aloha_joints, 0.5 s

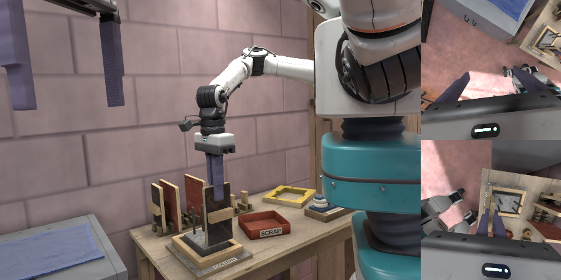R joints 109 9 -115 100 -74 67 -150, 399 -1 193, 0 0 -100, 80 -60 0, 11. L joints -19 127 33 89 125 -98 18, 416 405 450, 0 0 -100, 0 -100 0, 128. Torso joints 388. Base. Camera 127 675 431, 38 -92 -12, -92 -37 -6
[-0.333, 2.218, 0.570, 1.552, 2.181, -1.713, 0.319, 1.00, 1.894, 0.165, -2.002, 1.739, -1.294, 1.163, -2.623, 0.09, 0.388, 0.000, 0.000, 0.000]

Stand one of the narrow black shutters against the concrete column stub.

[-0.333, 2.218, 0.570, 1.552, 2.181, -1.714, 0.319, 1.00, 1.891, 0.162, -1.999, 1.727, -1.296, 1.166, -2.644, 0.00, 0.388, 0.000, 0.000, 0.000]
